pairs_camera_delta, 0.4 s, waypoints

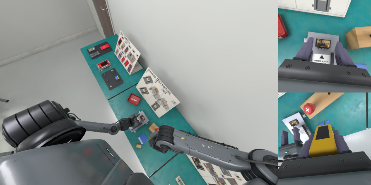R 102 322 635, 0 38 92, 38 86 -35, 46. L 12 233 845, 59 -2 81, 50 80 -34, 58. Base. Camera 970, 0 -38 -92

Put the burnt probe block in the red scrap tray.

R: position x=+5 y=+12 z=-9 rotation rx=-0.2 ry=+0.0 rz=+0.0 grip=-10 | L: position x=+11 y=+6 z=+25 rotation rx=-4.6 ry=-9.4 rz=+0.9 grip=-4 | base forward=+0 left=+0 turn_left=+0.0
